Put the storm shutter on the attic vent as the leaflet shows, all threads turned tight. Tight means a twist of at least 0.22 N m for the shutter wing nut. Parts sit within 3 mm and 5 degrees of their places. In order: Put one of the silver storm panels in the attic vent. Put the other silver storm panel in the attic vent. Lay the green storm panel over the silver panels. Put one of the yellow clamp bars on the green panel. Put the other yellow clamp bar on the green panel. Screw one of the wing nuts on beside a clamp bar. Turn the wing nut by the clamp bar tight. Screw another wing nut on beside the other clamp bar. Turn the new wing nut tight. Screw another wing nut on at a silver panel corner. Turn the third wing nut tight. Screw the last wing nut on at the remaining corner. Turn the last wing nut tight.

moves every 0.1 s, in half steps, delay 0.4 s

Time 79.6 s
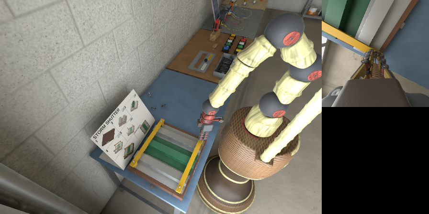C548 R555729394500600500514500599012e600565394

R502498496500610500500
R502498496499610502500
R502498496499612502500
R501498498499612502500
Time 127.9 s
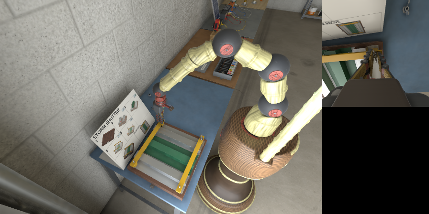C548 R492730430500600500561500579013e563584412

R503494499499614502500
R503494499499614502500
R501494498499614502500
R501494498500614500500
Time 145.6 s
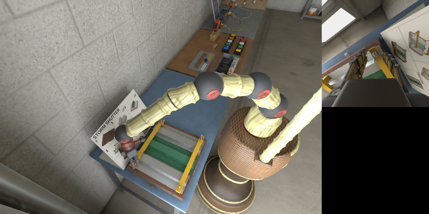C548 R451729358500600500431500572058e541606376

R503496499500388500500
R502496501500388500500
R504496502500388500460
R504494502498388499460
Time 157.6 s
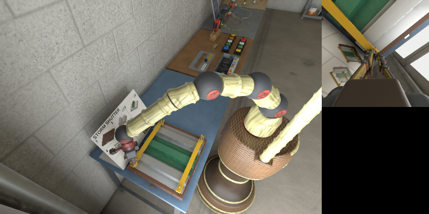C548 R452729358500600500537500407013e541606375

R504496502500470500539
R506498502500460500500
R506496502499444502500
R504496502500430500500
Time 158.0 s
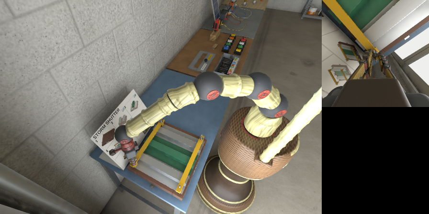C548 R451729357500600500545500411027e541606375

R504496502500416500500
R504498500500406500500
R504496502500404500500
R504494502500404500500
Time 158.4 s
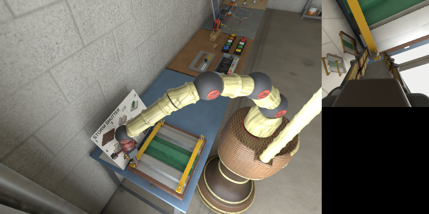C548 R451729357500600500576500435058e541606375

R504496502500402500500
R504496502500402500500
R504496502500402500500
R502496501500404500460
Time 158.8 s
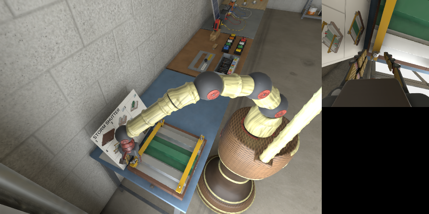C548 R452729357500600500600500498058e541606375

R502496501500404500460
R502496501500404500460
R502496501500408500500
R504496502500418500500
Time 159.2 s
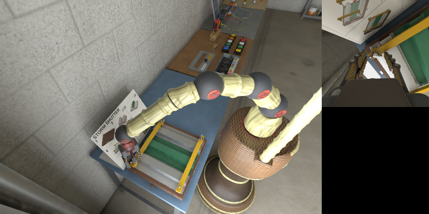C548 R452729358500600500577500564058e541606375

R504496502500436500460
R502494501500456500466
R502496501500482500500
R504496502500506500500
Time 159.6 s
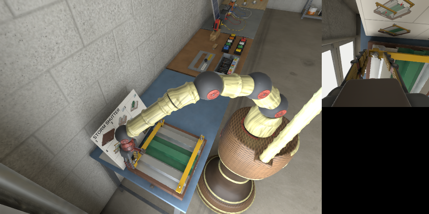C548 R451729358500600500521500598044e541606375

R505496504500524500500
R504494500500536500500
R503494499500554500500
R503494499500572500496
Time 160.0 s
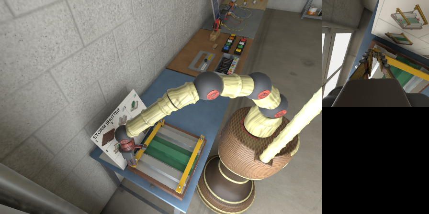C548 R451729358500600500504500600014e541606376

R503494499499590502500
R503494499499604502500
R503494499499610502500
R503494497499612502500
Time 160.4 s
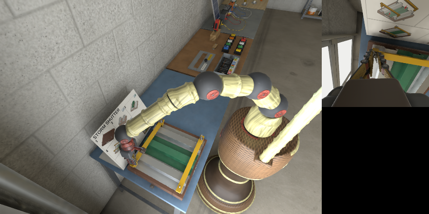C548 R451729358500600500541499591013e541606375

R503494497499614502500
R502494496499614502500
R501494498500612500500
R501494498500608500500
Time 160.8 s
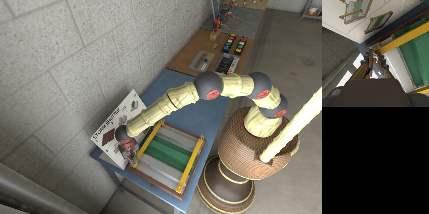C548 R452729358500600500593500537013e541606376

R501494498499592502500
R503494499499568502500
R505494498499540502500
hold
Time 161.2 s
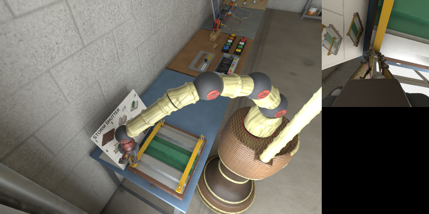C548 R452729358501600500591499459013e541607375

hold
hold
R505494498500502500518
hold
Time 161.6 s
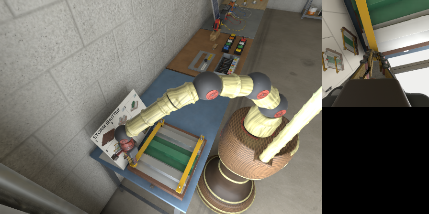C548 R451729358501600500574499433016e541606376

hold
hold
R504496500
hold
hold
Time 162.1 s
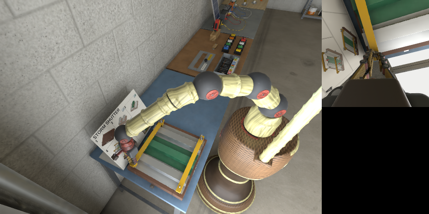C548 R451729358501600500574499433017e541606375

hold
hold
hold
hold
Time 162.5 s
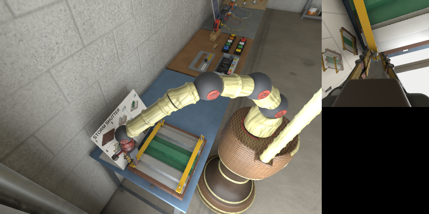C548 R452729357501600500573500432034e541606375

hold
R504496502
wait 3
R512472518499492502500
R521452542499480502500
R534448578500462500500
R546462605501448498500
